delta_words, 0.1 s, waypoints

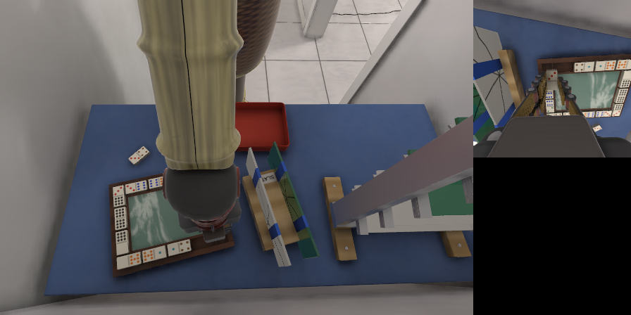R -29 544 89, 0 100 0, -97 0 -23, 24. Base. Camera 1374, 3 91 41, 100 -4 0

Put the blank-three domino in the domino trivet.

R right 14 down 10 near 6 tipaway 0 close 10 B499500500
